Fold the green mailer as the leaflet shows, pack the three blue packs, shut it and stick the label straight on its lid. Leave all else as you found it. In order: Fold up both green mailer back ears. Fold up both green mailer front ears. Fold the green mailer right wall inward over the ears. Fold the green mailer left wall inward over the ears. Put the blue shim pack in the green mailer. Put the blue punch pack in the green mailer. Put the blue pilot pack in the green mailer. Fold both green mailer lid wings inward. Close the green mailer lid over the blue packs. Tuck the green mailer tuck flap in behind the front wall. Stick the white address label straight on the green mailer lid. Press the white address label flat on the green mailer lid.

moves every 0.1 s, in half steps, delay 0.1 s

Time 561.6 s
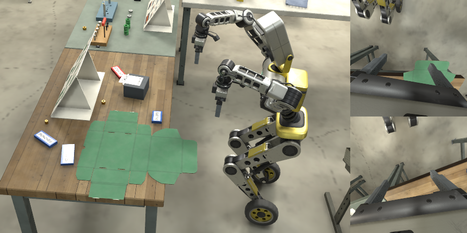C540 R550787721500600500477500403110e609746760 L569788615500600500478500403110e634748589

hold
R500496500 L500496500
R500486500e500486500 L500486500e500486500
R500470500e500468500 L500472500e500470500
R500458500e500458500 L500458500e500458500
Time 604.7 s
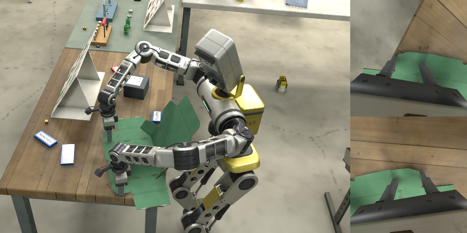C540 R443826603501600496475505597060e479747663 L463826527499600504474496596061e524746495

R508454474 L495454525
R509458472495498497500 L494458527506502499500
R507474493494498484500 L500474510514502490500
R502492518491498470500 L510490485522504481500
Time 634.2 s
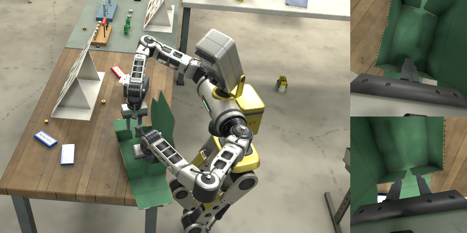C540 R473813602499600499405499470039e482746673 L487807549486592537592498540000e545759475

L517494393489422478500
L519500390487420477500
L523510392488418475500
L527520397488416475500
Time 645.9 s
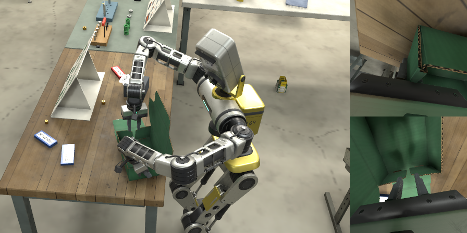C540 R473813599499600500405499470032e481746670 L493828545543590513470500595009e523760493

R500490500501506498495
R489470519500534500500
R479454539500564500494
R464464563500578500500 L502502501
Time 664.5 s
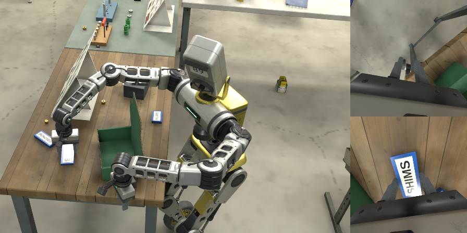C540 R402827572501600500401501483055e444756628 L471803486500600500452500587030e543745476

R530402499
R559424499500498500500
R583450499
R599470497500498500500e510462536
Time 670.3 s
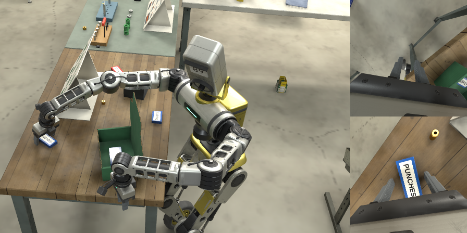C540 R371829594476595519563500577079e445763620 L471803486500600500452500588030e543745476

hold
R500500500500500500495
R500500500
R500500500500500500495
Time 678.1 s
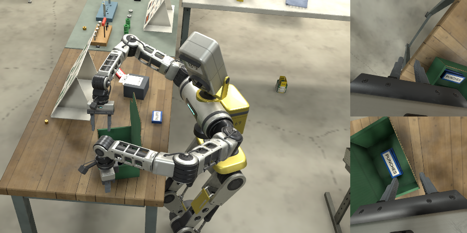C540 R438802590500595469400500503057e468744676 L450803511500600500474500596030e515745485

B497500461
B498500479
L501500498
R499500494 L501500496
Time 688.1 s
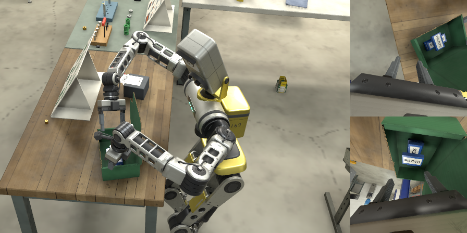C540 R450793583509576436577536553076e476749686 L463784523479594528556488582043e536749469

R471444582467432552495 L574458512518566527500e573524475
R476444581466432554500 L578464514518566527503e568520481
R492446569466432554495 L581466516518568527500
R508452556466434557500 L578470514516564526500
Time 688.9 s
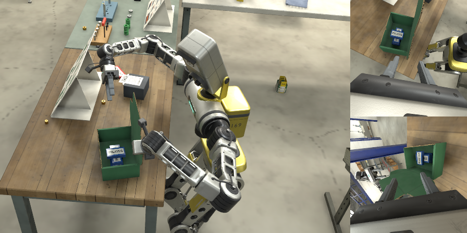C540 R448773607517553417463581545056e490761704 L488772527485579560598502522050e555757464

R546478497464464577495
R549478495464464577500
R552478494464464577495
R555478494465464576500
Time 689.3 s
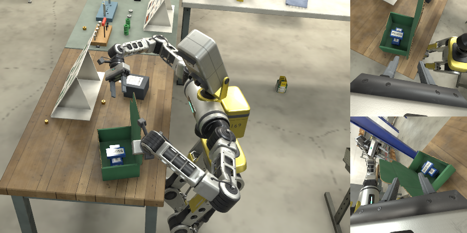C540 R458768607514539409415552510046e498765710 L487772527485579560598502522050e555757464

R557478495465464576495
R552480494466466571500
R534488496478478546494
hold
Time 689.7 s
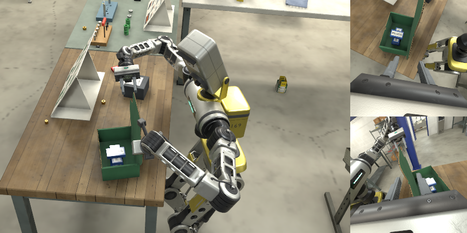C540 R470764605520525405402501480035e503767712 L487772527485579560598502522050e555757464

R500498500498498503500
Re499494502
R500500500
hold
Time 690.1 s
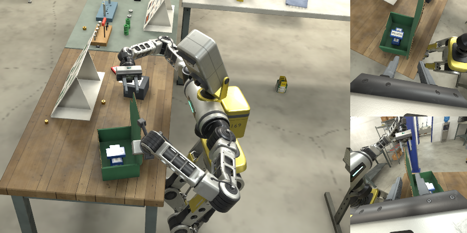C540 R470764605520524405402497478036e503766712 L487772527485579560598502522050e555756464

R502502497501500498497
R504506483
R509508470
R509510462
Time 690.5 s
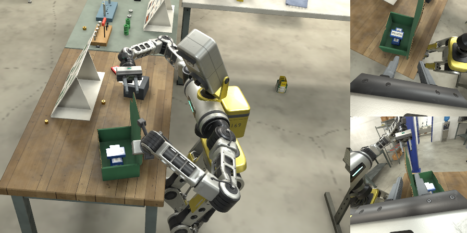C540 R471764603520524405402498478033e501767711 L487772527485579560598502522050e555756464

R510510463499500502500
R506506477
R503502492500500500467
hold
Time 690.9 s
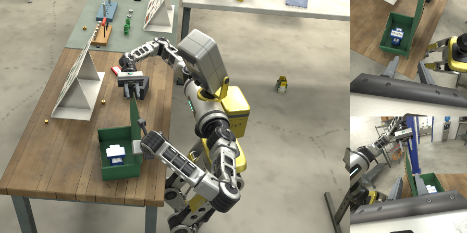C540 R472766597520524405402498478033e498767709 L487772527485579560598502522050e555756464

hold
hold
R497500501501500496500
R491502499508500467500
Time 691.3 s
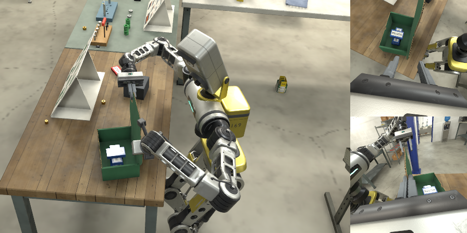C540 R472766597521524405402498478002e498767709 L487772527485579560598502522050e555756464

R481502496514500437500
R476506496519500423500
R479510495519500419500e466498475
R483514496519500416500e473498479
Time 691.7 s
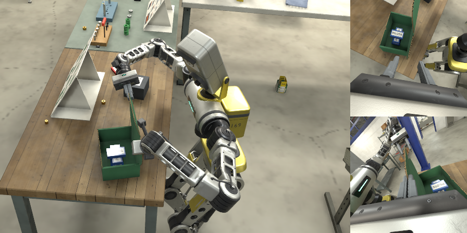C540 R468767596531522408411542480002e491768705 L487772527485579560598502522050e555756464

R483516496520500417500
R486520495519500419500
R491522496519500419500
R494522498519498419500
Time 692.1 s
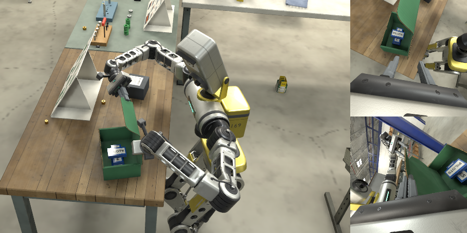C540 R465770596541512410451587489002e487769701 L487772527485579560598502522050e555757464

R496524499519498419500
R498524499519500419500
R503524499519500419500
R506522502519500419500e503504502
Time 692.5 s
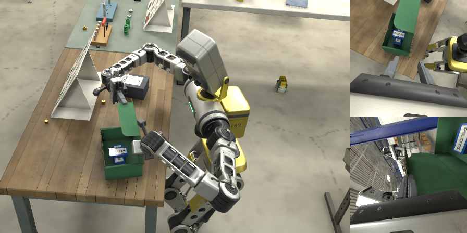C540 R464775595544497410509600502002e486773700 L487772527485579560598502522050e555757464

R509522501519498419500
R512520503518498420500
R515518503517498425500
R511508502511498452500
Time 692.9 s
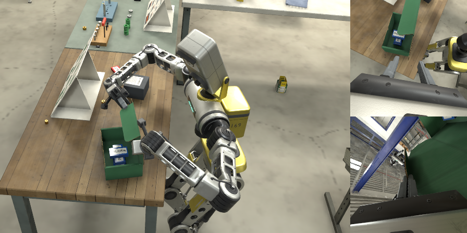C540 R466780596539484409563576514002e488774702 L487772527485579560598502522050e555756464

R503500499503500488500
R494490498492500533500
R488482497483500571510
R488476497478498589506e483488486
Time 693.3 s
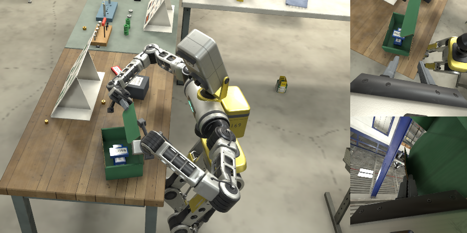C540 R466780596539485409560579513002e487774701 L487772527485579560598502522050e555756464

R489474498479498592520e486486488
R494474498480500590500e493484495
R495476507480502586500
R482484536488500557500
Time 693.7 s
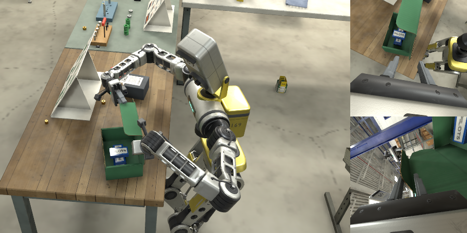C540 R464773596545503411489599498030e486771700 L487772527485579560598502522050e555756464

R468494568496498527504
R470504576505490535500
R482512570510480560504
R486516563514476572500
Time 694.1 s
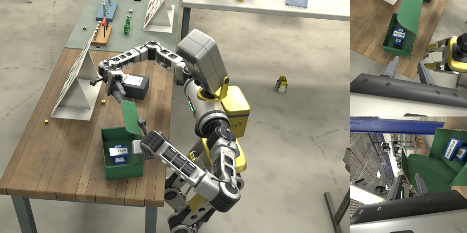C540 R459773609547515413464593497038e488768702 L487772527485579560598502522050e555756464

R487516561514476575504
R494512554513476577500e513470509
R505504542515476578504e519472515
R522496525516476576500e525480520
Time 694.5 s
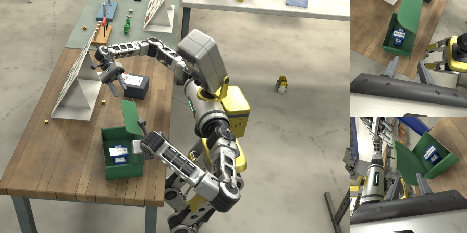C540 R457776621543550424420560494046e491763705 L487772527485579560598502522050e555756464

R533488513514476575504e528480519
R539482503513476577500
R540480498512478571500
R527486496507486543500
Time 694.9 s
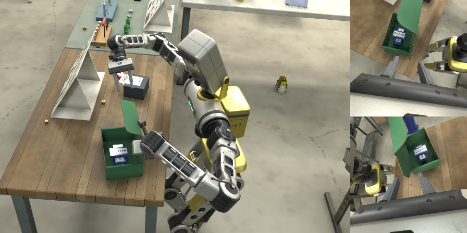C540 R464773623518576437402509482050e498759709 L487772527485579560598502522050e555757464

R510496500503494514500
hold
hold
R514524483502502494500 L501526520501502496500
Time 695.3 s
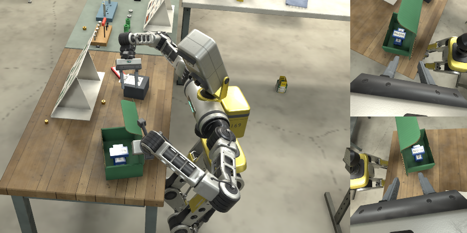C540 R466772623511579439402497478050e498759709 L487772527485579560598502522050e555756464

R525548466502504489490 L502550540501504491490
R522552464501502491500 L498552542
R515540471501500496485 L497540532501500498490
R510534475 L498534528501500498500
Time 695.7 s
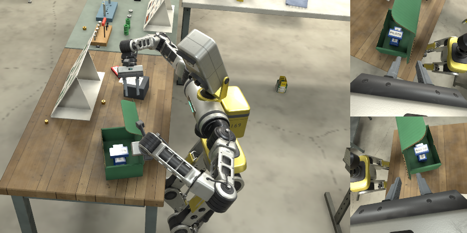C540 R470781617515579440402503479030e497761708 L487781534490579561598498520030e552758464

R506530477 L496530524
R502520487 L497518515
R501506496500500500470 L499506504499500502470
R501500498
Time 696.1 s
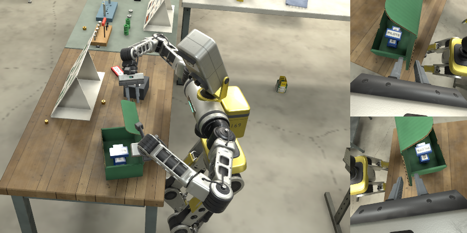C540 R471786613515579440402503480002e495762708 L487786538490579561598497520003e550758464

hold
hold
R498498499500496500500 L497500501500504500500
R491500496499474502500 L488500499500526500500
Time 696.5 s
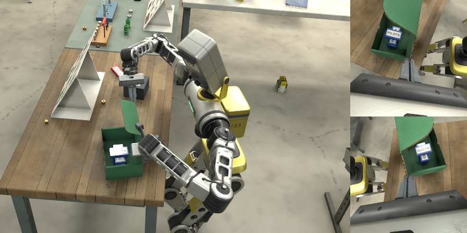C540 R471786613515579440402503479002e495762707 L487786538490579561598497520002e550758464

R483500493497450501500 L479500498503548499500e437486515
R478500490498440499500 L474502502503560499500e420488521
R479500488498438499500 L475502505502562501500e413492528
R481500485497436501500 L477502509502564501500
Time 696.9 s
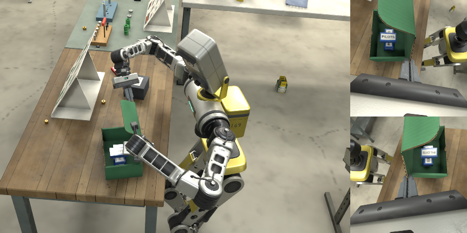C540 R468786612535578448415503447002e483762698 L483786538512578562599497485002e535756468

R482500483499436502500 L477502509502564501500
R486500481499436502500 L478502511501562503500
R487500479497436501500e451494419 L480502515501562503500
R491500477497436501500e458488416 L482502516502564501500
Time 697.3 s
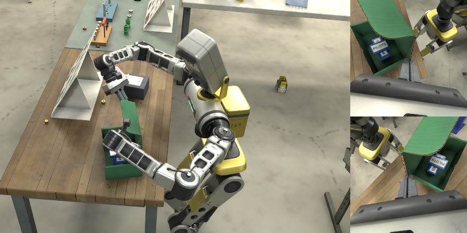C540 R464786608555577469448502414002e471762681 L478786540538577551581498442002e517756478

R494500477497438501500e467474417 L483502518502564501500e428492563
R497500476497438501500e475458420 L486502520502562501500e439474565
R499500477497442501500e483450425 L490502522502558501500e452460564
R498500484500462500500e492468451 L494502515502536501500e472472541
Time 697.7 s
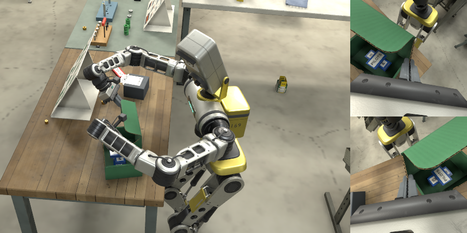C540 R463786603564577496492501400002e465755664 L475786543557577529547499412002e504751492

R499500497500490500510e499486487 L499502504502510501510e495486511
R500500510499524502500e512482535 L505502493499476502500e524482475
R502500518502550501512e524482572 L510502485497450501521e548484451
R504498522502562501500e531492586 L514498480499438502500e566490436
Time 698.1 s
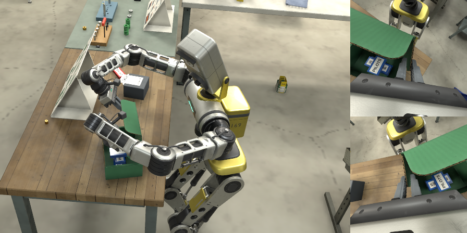C540 R463787604563577495491501400023e467751669 L475787543556577530548498412023e508748488

R504496522500562500510e535500587 L514496480500438500509e569498438
R499486526500556500500 L509486477498444499500e567496449
R490472529503550499507 L503472471498452499508
R474448538502538501500 L492448456500464500500
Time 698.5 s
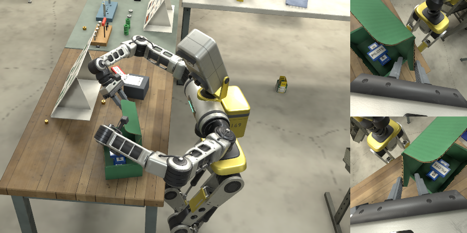C540 R463785609555578469450502414040e475750685 L477785539539578550580498441040e521747477

R465434541498528499500 L486434447503472499500
R486462534489534495500 L501462462510464500500
R514502522481546489504 L522502486520452499504
R532522517476554489500 L536520498527446499500
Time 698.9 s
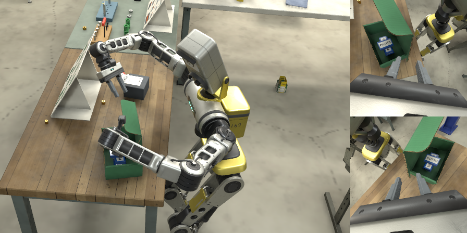C540 R459776616546574452428500430044e484752696 L477776530524575562594500465044e533749470

R531522514475554488500 L534522499529446500500
R530522516475554488500 L533522498527446499500
R528522516475554488504 L532522495527446499504
R528522519475554488500 L533522494527446499500
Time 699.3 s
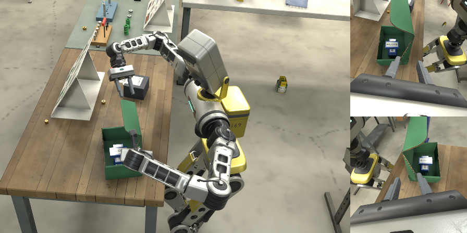C540 R466780619527559424406497465048e504761713 L484780530495560580600503505048e558759463

R528522516476552489500 L532522495527448499500
R525518495481544492500 L521518515523456499500
R522512474486532493500 L510514531516468498500
R511508476491516496500 L502508526507484500500
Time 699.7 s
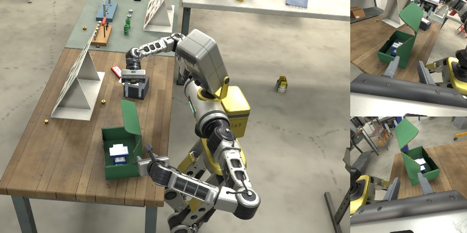C540 R472784620501545411400501500048e523766719 L490784532466545583592498539048e578767465

hold
R500500500500500500500
hold
hold
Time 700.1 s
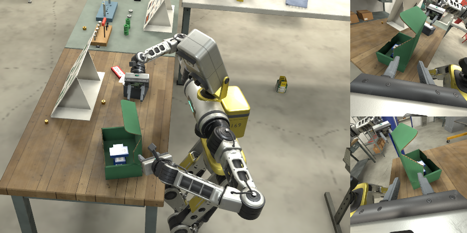C540 R472785618498543410400503504048e524766719 L490785534462543582590497543048e579767465

hold
R499498477501502498500 L485498521501502498500
R495498453501502496500 L472498541503502495500
R489500449492502497500 L465500541510500500500
